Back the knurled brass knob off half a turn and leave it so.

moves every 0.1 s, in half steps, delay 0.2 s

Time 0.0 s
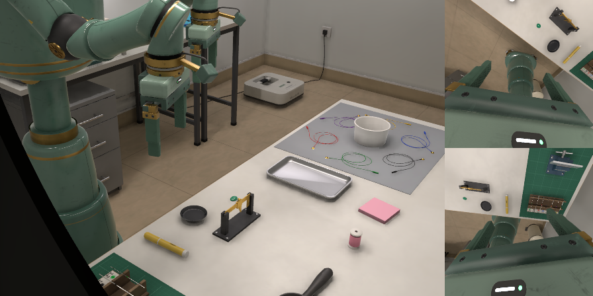C528 R477607459500600501470501405110e425573504 L490612561499600500470500404110e460573625

hold
R500502500 L500502500
R500510500e500510500 L500510500e515498510
R498520500e500522500 L498520500e526500518
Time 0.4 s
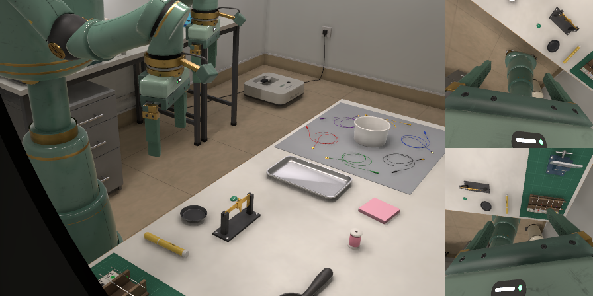C528 R477607459500600500470501405110e425573504 L490613561499600500470500405110e460573625

R500530500e500534500 L500530502e528510518
R500540500e500542500 L500540500e522518513
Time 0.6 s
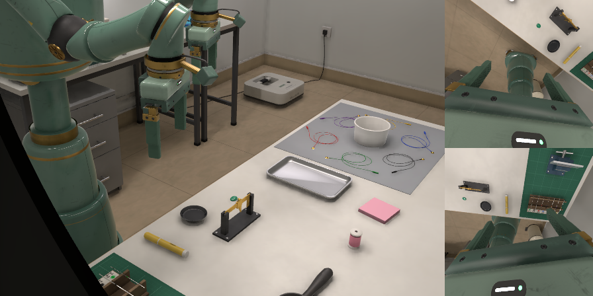C528 R477609459500600500470501405110e425575504 L490615561500600500470500404110e463573626

R500550500e498546500 L500550500e518526513
R498554500e498546502 L498554500e515528510
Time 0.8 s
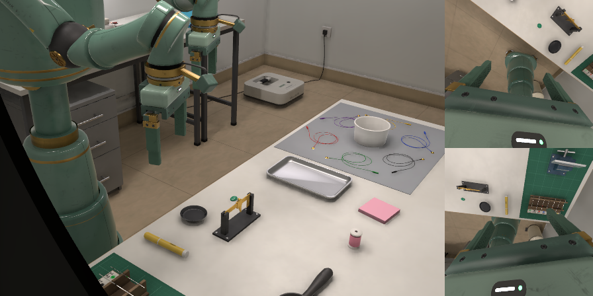C528 R477614459500600500470500405110e425579504 L490619561500600500470500404110e465575628

R500548502e500544502 L498548500e513530508
R500542502e500544500 L500540502e513530506
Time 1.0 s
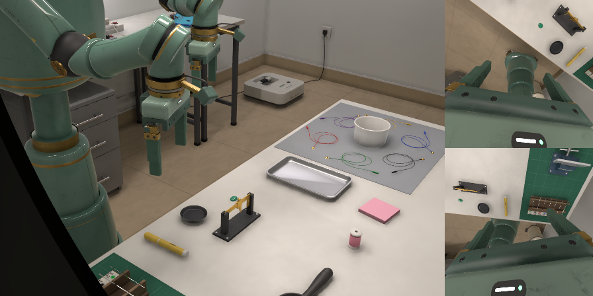C528 R477620459500600501470501405110e424584504 L490625561500600500470500405110e467578629

R500540500e500544500 L500540500e513530506
R498542500e500544500 L498542500e511532506
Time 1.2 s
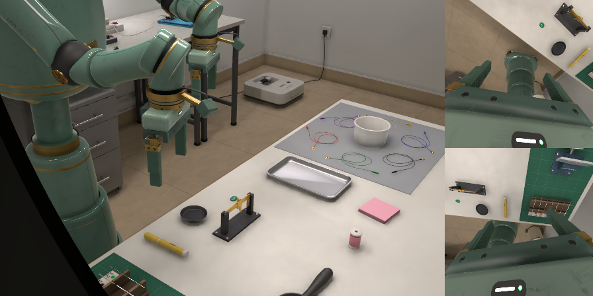C528 R477624459500600501470501405110e424589504 L490630561500600500470500405110e468581629

R498540500e502542500 L500540500e511532506
R498542500e502544500 L500540500e512532504
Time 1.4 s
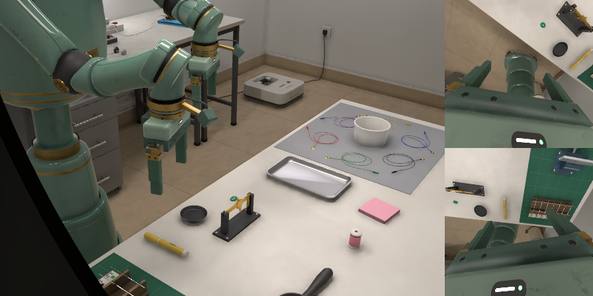C528 R477628459500600500470500405110e424591504 L490633561500600500470500405110e469583630

R500540500e504544501 L500540502e512534504
R500542500e502546500 L498542500e512534504
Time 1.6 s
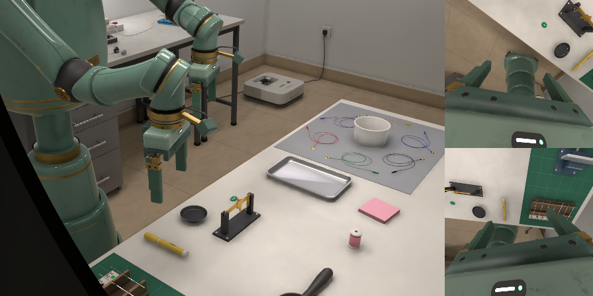C528 R477633459500600501470501405110e425598504 L490639561500600500470500404110e470588630

R500542500e502546500 L498542500e512534504
R500544500e502546500 L500544500e512534504
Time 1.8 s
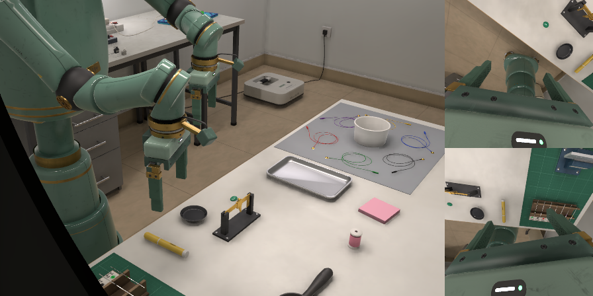C528 R477638459500600501470501405110e425603505 L490643561500600500470500404110e472592631

R500544502e502546500 L500542500e512534504
R500542502e502544500 L500542502e512534504
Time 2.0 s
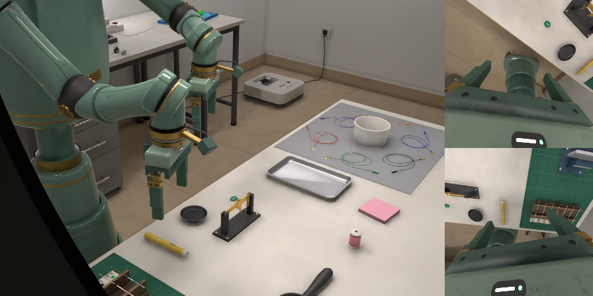C528 R477641459500600500470500405110e425606504 L490647561500600500470500405110e472593631

R498540500e504544503 L500540502e512532504
R498540500e504544501 L500540500e514532502
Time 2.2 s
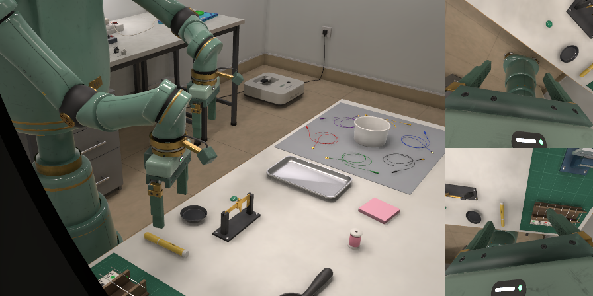C528 R477646459500600501470501405110e425611505 L490651561500600500470500405110e473597631

R500540500e504544501 L498540500e514532502
R500540500e504544501 L498538500e514532502
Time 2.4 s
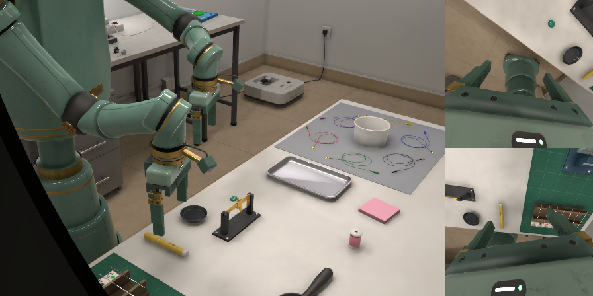C528 R477650459500600501470501405110e425615505 L490656561500600500470500405110e475601632

R498538500e506544503 L500538500e516530502
R498536500e508544503 L500536500e518528502
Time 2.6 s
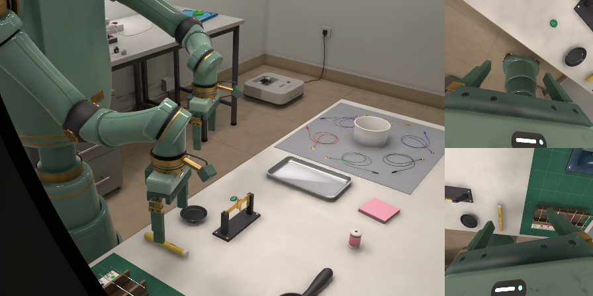C528 R477656459500600501470501405110e426622505 L490661561500600500470500405110e477606632

R500528500e511540506 L498528500e522522503
R500516500e509526505 L498516500e518508502
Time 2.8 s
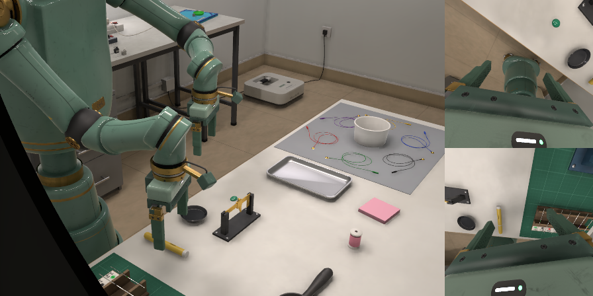C528 R476659459500600501470501405110e426625505 L490664561500600500470500405110e478607632

Le512496502
hold
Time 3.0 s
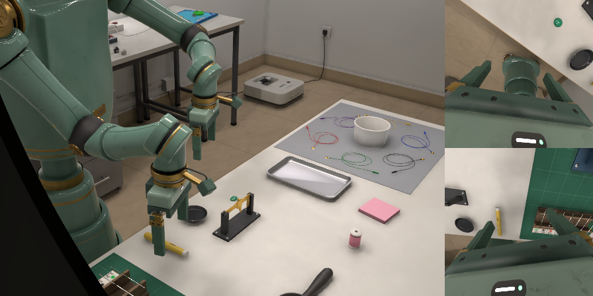C528 R477662459500600500470501405110e427629506 L490667561500600500470500405110e480610633

R498500502
L500502500
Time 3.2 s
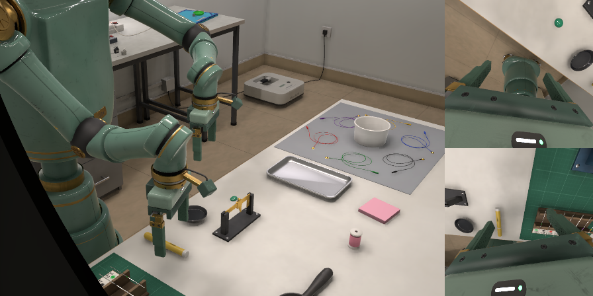C528 R477662459500600500470501405110e428630506 L490667561500600500470500405110e481610633

hold
R502500502
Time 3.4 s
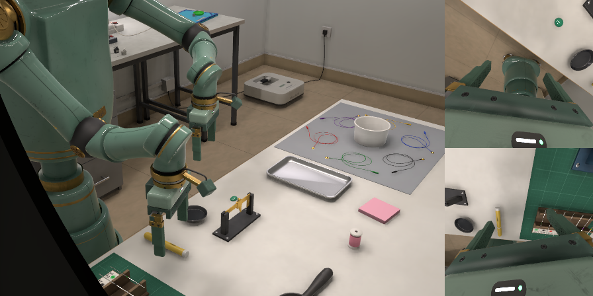C528 R477662459500600500470501405110e428630506 L490667561500600500470500405110e481609633

R508494513
R520488529500502500500e503496506
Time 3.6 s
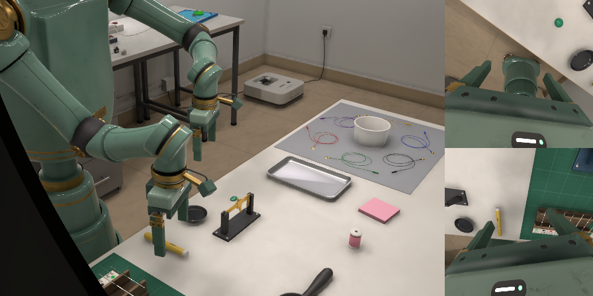C528 R477662459500600500470501405110e428630506 L490667561500600500470500405110e481609633

R537480552500506500500e505494507
R551476570500508500500e509492507
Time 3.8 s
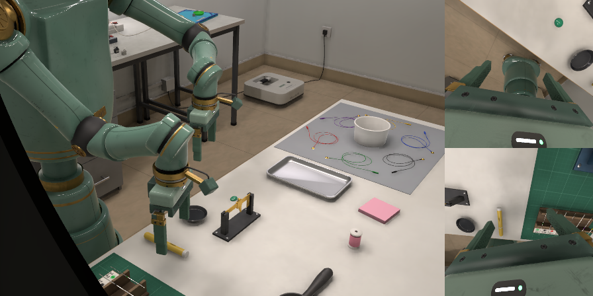C528 R478661461500600501470501405110e428630507 L490667561500600500470500405110e481609633

R559474581500508500500e514490504
R563476587500508500500e519484507
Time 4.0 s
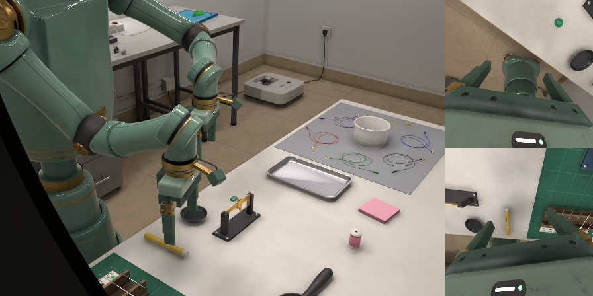C528 R483659467500600500467500406110e429629508 L490667561500600500470500405110e481609633

R563482587500508500500
R564486590500508498500
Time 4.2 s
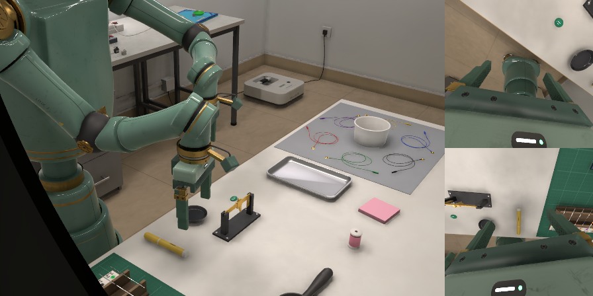C528 R491656478500600500464500407110e431627508 L490667561500600500470500405110e481609633

R564494590500508498500e529472510
R563502585500506498500e528470504
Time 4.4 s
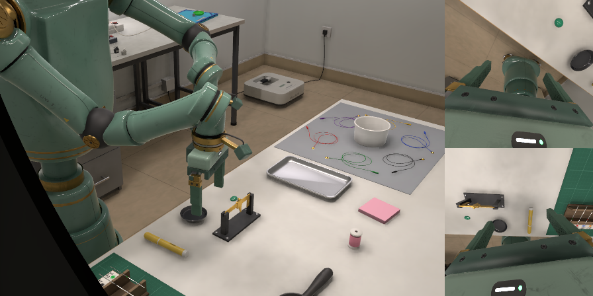C528 R496655485499600500462499408110e433626509 L490667561500600500470500405110e481609633

R556512574502506498500e526472502
R546520563502506498500e522474505
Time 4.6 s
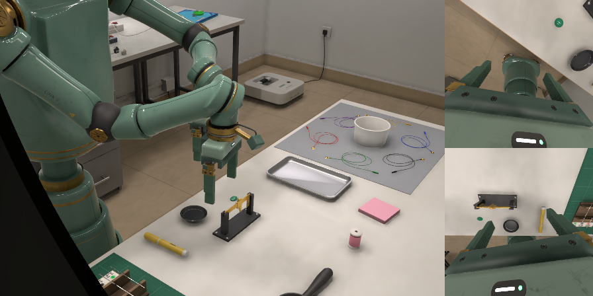C528 R504655497499600499459499409110e438621510 L490667561500600500470500405110e481609633

R532522547503504496500e516482504
R522518531503504496500e508488501
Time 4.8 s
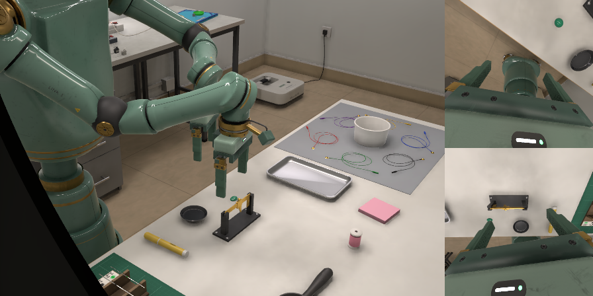C528 R509657503498600499457499410110e440618511 L490667561500600500470500405110e481609633

R512510516e504496499
R505504507
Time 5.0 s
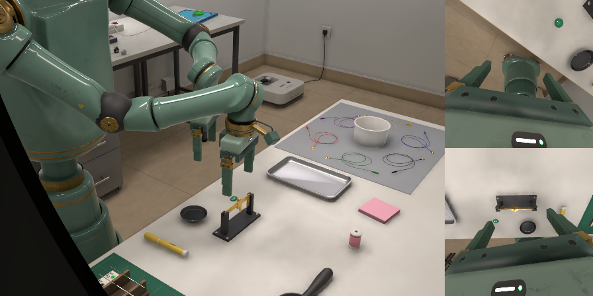C528 R512659507499600500455499410110e441616511 L490667561500600500470500405110e481609633

hold
R500500500
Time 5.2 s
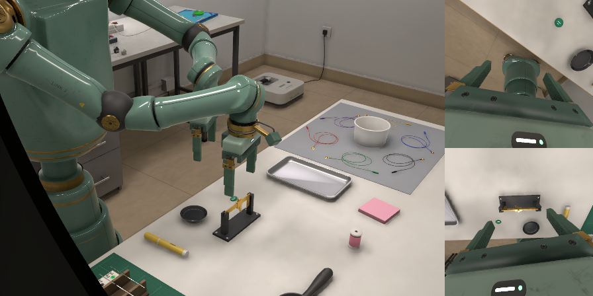C528 R512660508499600500455500411110e442616511 L490667561500600500470500405110e481609633

hold
hold
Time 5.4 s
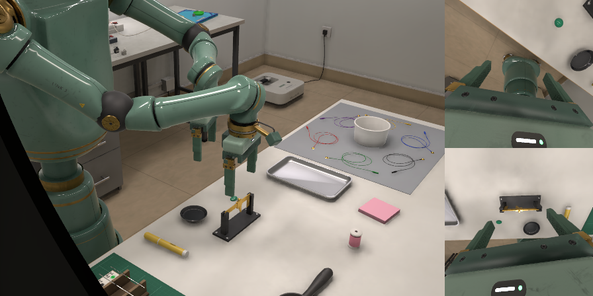C528 R513660508500600500455500411110e442616511 L490667561500600500470500405110e481609633

hold
R500506500500500500490
R498512502500500500464
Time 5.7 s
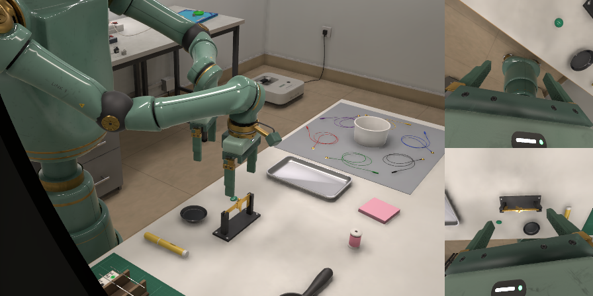C528 R513660508500600500455500411110e442616511 L490667561500600500470500405110e481609633

R498522502
R496532501500500500468e494508499
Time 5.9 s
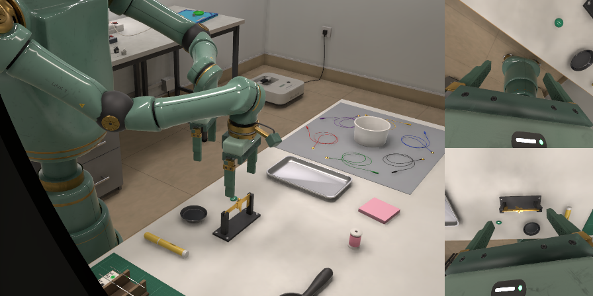C528 R513661508500600500455500411080e442616511 L490667561500600500470500405110e481609633

R496538501e494508497
R498536500498500500487e494506499
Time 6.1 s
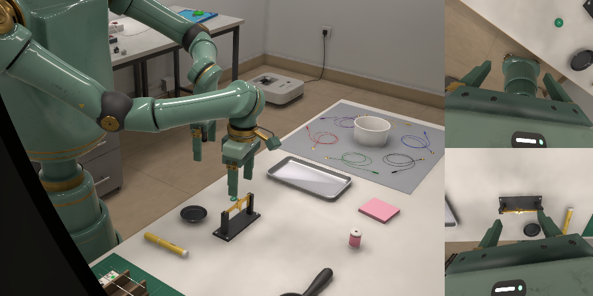C528 R512664508500600501455500411048e441617511 L490667561500600500470500405110e481609633

R498528500e495504503
R500520502
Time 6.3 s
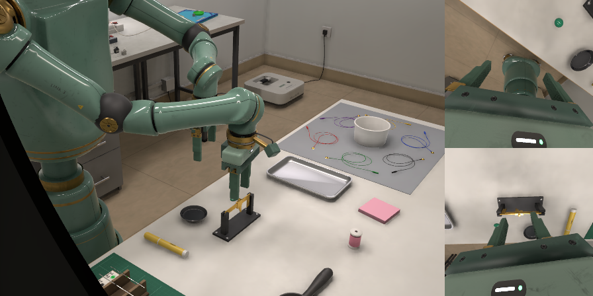C528 R512668508499600500455500411035e441618511 L490667561500600500470500405110e481609633

R500512500
hold
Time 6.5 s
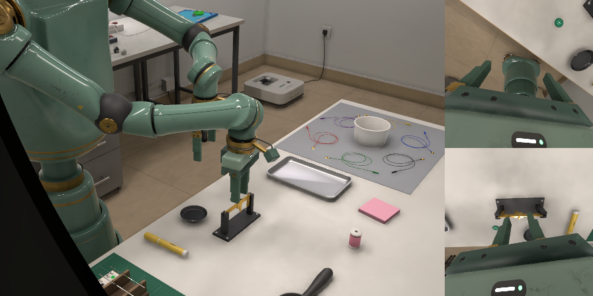C528 R512670508499600500455499411035e440618511 L490667561500600500470500405110e481609633

R498500500
R498500500500500498482
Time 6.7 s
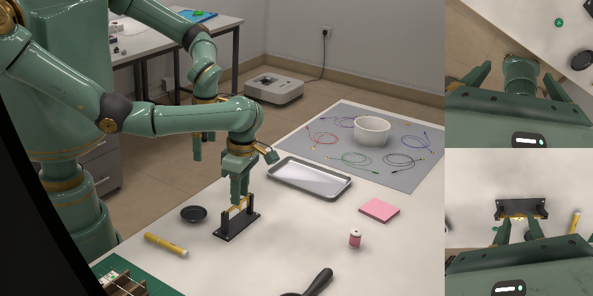C528 R512672508499600500455499411035e440618512 L490667561500600500470500405110e481609633

hold
hold
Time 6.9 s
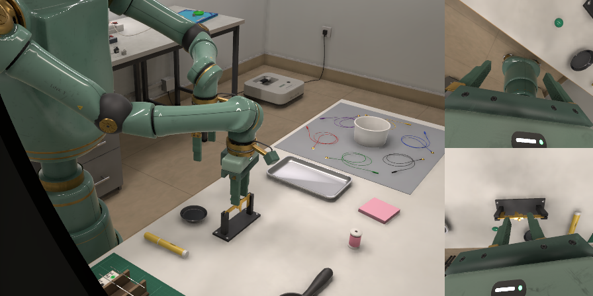C528 R512672508500600500455500411034e440618512 L490667561500600500470500405110e481609633

hold
R500500500500500500483
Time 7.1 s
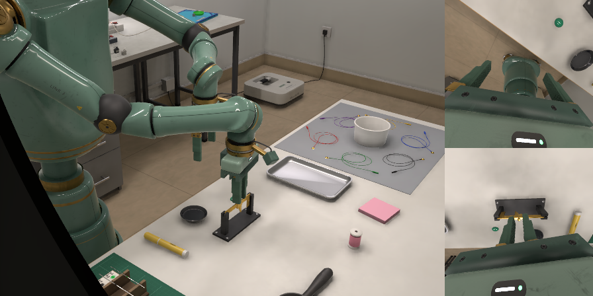C528 R512672508500600500455500411017e440618512 L490667561500600500470500405110e481609633

hold
hold
